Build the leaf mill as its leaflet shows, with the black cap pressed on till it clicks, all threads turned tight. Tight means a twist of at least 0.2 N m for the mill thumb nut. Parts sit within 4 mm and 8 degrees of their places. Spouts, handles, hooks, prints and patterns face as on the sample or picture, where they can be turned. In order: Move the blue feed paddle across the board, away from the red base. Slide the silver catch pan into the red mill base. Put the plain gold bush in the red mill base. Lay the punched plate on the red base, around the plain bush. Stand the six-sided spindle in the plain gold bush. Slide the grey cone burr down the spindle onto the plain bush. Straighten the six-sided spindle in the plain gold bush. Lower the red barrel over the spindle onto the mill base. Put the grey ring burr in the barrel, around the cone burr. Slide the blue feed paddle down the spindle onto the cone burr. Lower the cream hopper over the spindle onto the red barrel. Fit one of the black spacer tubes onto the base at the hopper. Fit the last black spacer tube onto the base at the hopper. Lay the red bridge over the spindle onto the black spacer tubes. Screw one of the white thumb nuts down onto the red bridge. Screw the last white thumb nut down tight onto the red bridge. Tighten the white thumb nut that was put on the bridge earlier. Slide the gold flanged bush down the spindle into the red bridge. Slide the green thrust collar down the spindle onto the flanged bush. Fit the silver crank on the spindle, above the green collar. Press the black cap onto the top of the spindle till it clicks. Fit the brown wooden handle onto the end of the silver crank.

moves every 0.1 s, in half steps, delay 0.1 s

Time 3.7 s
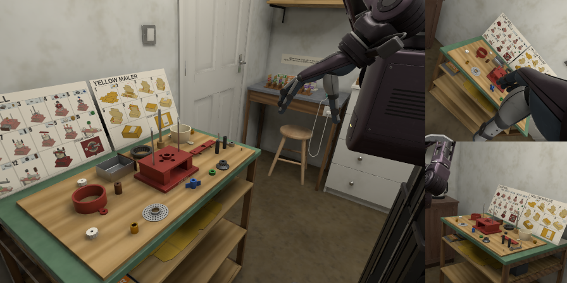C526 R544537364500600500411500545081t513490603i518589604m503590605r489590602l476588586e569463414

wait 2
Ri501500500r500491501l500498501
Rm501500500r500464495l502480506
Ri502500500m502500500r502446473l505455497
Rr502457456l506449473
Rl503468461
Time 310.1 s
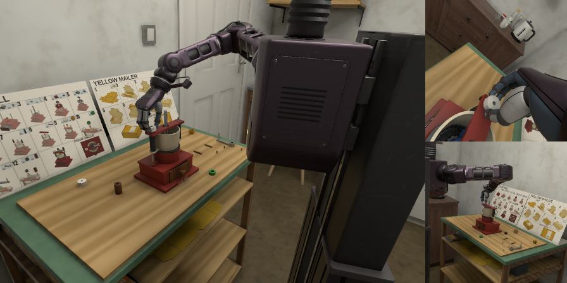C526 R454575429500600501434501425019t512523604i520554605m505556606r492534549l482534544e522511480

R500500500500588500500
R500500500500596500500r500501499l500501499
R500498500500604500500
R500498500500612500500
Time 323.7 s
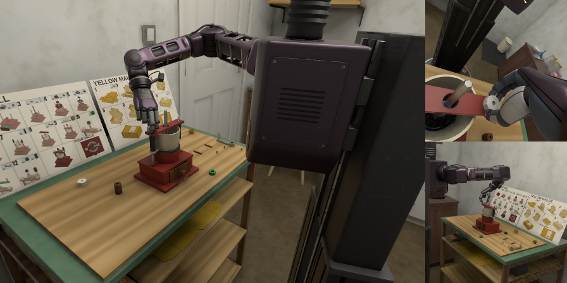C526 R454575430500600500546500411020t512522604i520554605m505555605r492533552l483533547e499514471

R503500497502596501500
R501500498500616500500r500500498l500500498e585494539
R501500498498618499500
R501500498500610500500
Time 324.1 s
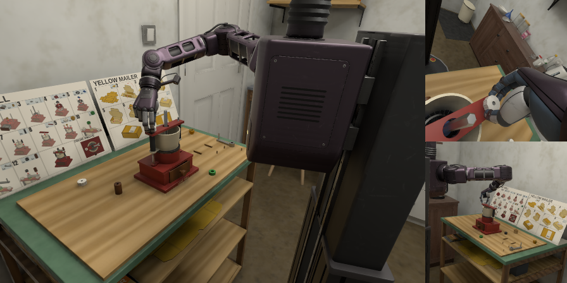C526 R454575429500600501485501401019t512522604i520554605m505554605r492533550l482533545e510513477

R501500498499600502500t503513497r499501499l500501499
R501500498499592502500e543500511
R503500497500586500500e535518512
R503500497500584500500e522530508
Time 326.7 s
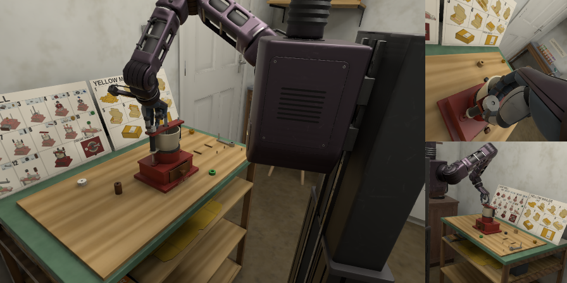C526 R454576430499600500512500599027t513518605i520558605m505558605r492536547l482535543e483483440

Ri500503500r500498506l500498505
R501500496500498500500m501501500r500500504l500499503
R500500497500462500500r500500503
R500500497500418500500t499501500r500500502l501500501e525496535
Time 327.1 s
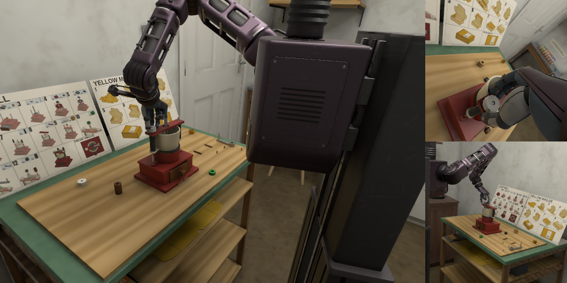C526 R454576430500600500510500600034t513516605i520563605m505562605r492535552l481533547e483483440

R501498498500388500500l501500501e543504566
R503498497500380500500r500500502l500500501e559522593
R503498497502380501500l500500501e576540611
R501498496500380503500l500500501e597556618
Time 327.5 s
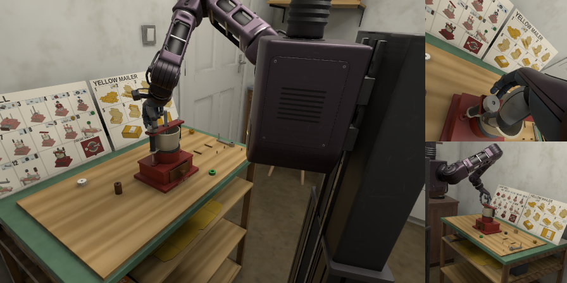C526 R454576430501600500439501580033t512517605i520563605m506562605r492534554l482533548e490484451

R500498497499380502500r500499501l500500501e612564612
R500500497500380500500l500500501e616568598
R501500498502390501500e599560569
R500500497500402503500e576546544
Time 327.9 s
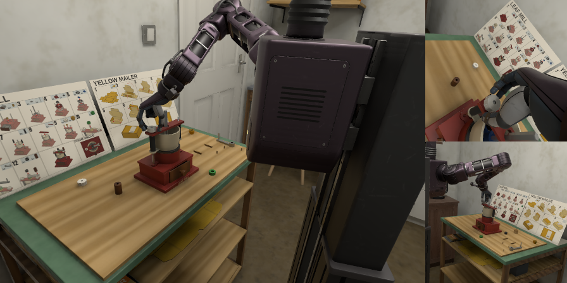C526 R454576429501600500400501510033t512517605i520563605m506562605r492533556l482533549e510495472

R498498499499412502500
R498498499500420500500
R497498497500428500500e512514508
R497500497500432500500e505530510
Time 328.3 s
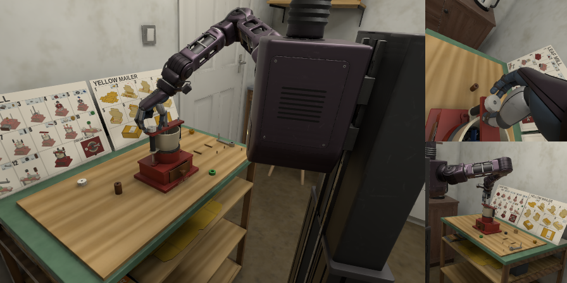C526 R454576429501600500412501453033t512517605i520563605m506562605r492533556l482533550e521501478

R498500499502428501500e502550513
R501500498500418500500
R503498497499408502500
R501498496499396502500
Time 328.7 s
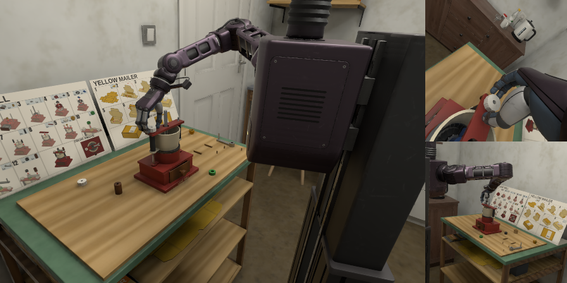C526 R454576430501600501447501415033t512517605i520563605m506562605r492533556l482533550e520509480

R501498496500386500500
R501500496500380500500e414512465
R501500496500382500500
R501500496500414500500
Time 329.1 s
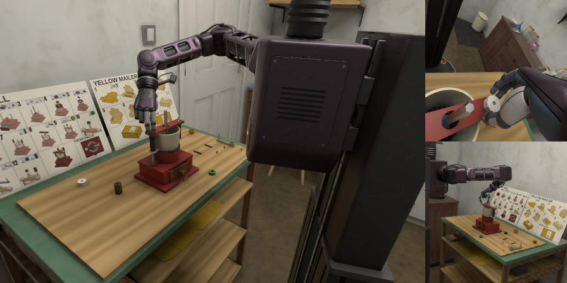C526 R454576430500600500521500402033t512517605i520563605m506562605r492533556l482533550e507514476

R501498496500460500500
hold
hold
hold
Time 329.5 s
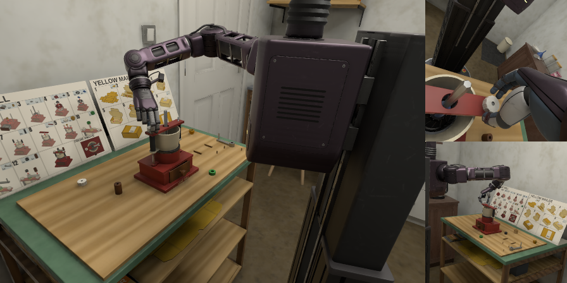C526 R454575429500600500547500412033t512517605i520563605m506562605r492533556l482533550e499514471

Rt500505500i499495500m500496500
hold
Rt500505500i500495500m500496500
Rt500499500i500495500m500496500
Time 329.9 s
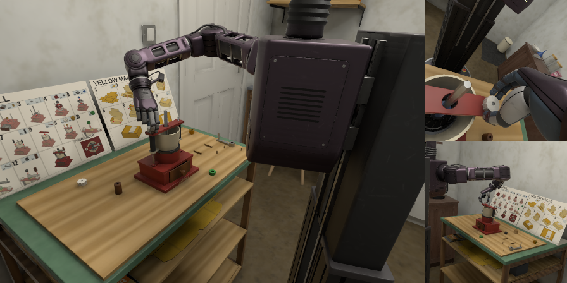C526 R454576429500600500547500412026t512519605i520558605m506559605r492533556l482533550e499514471

Rt500499500i500495500m500496501
R503500497i500494500m500496501
Ri500494500m500495500
Ri500500499m500494500
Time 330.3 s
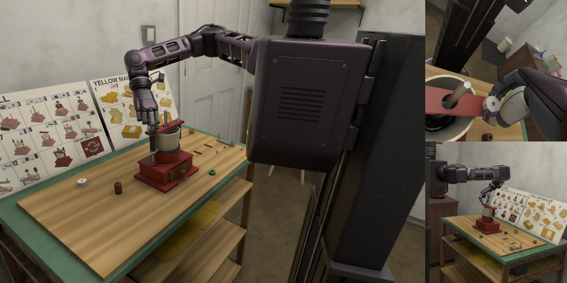C526 R454576429500600500547500412023t512518605i520553606m506554606r492533556l482533550e499514471

Rt501505499i500498499m500498499
Rt501510498i499496498m500497498r500501499
Rt501513497i499493498m499495497r500500497l501500498
Rt501510498i499494499m499495498
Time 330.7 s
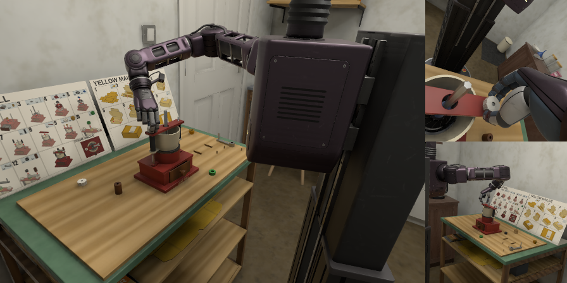C526 R454576429500600500547500412021t512520604i520553605m506553606r492534555l482533550e500514471

R501498498500516500500
R501498498500560500500r500500498l500500498e541492522
R501500498500600500500r500500498
R500500500500618500500t501510498i499494498m500494498r500500498l500500498
